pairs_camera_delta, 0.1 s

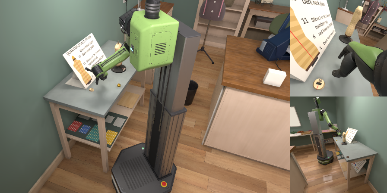R -350 -121 1635, -31 62 72, 38 -62 69, 33, tips 15 14 124, 15 79 125, 6 43 74, -10 40 66. Base. Camera 1811, 6 -77 -64

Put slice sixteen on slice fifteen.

position x=+0 y=+0 z=+0 rotation rx=+0.2 ry=-0.1 rz=+0.0 grip=-1 thumb thumb_x=+0 thumb_y=+0 thumb_z=+0 index index_x=+0 index_y=+0 index_z=+0 middle middle_x=+0 middle_y=+0 middle_z=+0 ring ring_x=+0 ring_y=+0 ring_z=+0 | base forward=+0 left=+0 turn_left=+4.7
